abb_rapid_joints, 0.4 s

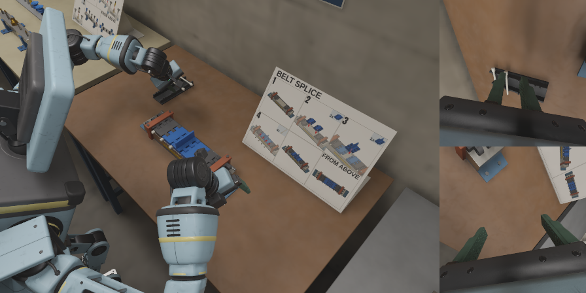R joints 118 58 -62 118 -106 100 -26, 532 -294 1040, 49 -4 -87, 86 -16 49, 100. L joints 136 42 -101 94 -108 86 -35, 636 283 974, 42 26 -87, -90 1 -43, 26. Torso joints 356. Base. Camera 292 -673 1789, 32 56 -76, 87 -49 0
T_ROB_R: MoveAbsJ [118.3,57.6,-61.8,117.6,-105.6,99.8,-26.0], vmax, fine, tool0;
T_ROB_R: g_MoveTo 99.6;
T_ROB_L: MoveAbsJ [136.3,41.5,-100.6,93.9,-107.6,85.7,-34.8], vmax, fine, tool0;
T_ROB_L: g_MoveTo 26.4;
Set_torso [355.8];
Set_base [0.0,0.0,0.0];

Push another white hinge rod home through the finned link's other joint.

T_ROB_L: MoveAbsJ [132.3,37.9,-101.9,80.9,-109.1,86.2,-29.0], vmax, fine, tool0;
Set_base [-0.2,-0.1,0.0];
